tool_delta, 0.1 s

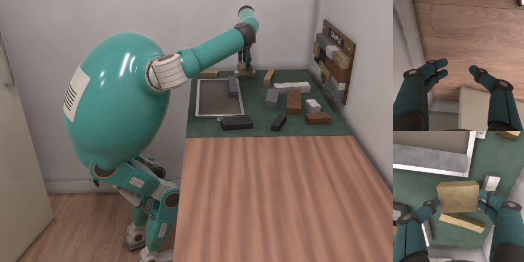R 209 595 1701, 1 100 0, -15 0 99, 66, tips 0 -42 145, 12 41 147, -12 41 146. L -586 1236 1689, -6 100 5, -2 5 -100, 40, tips 0 29 146, 12 -28 147, -12 -28 147. Base. Camera 1484, -2 49 87, 100 3 0

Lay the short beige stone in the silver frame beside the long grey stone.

R549494493500500509485t500528494i500479497m500479497 L500500500500500500501t500500500i500500500m500500500 B500500500
